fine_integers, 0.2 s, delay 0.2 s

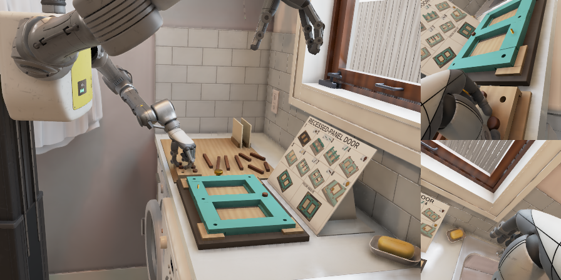R 626 -316 528, 0 0 -100, 99 -11 0, 104, tips 9 -10 133, 25 112 135, 7 113 135, -11 113 131. L 416 254 35, 0 0 -100, -80 60 0, 12, tips 16 -30 122, 18 -71 123, 7 -47 80, -11 -44 71. Base. Camera 423 -1147 560, 7 96 -28, 100 -6 5
62627,-31551,52792,-23330,-20996,30,10370,876,-995,13308,2489,11224,13492,652,11268,13535,-1138,11307,13135,41563,25394,3491,14024,-28090,39,1245,1634,-3033,12231,1800,-7114,12339,682,-4680,7969,-1067,-4370,7107,0,0,0

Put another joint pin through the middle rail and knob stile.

62605,-31559,52785,-23330,-20995,27,10370,877,-993,13308,2491,11222,13493,654,11266,13535,-1140,11305,13136,41457,25387,3259,14032,-28088,52,1026,1690,-3355,12207,1802,-6882,12360,679,-4683,7981,-1069,-4369,7116,0,1,1
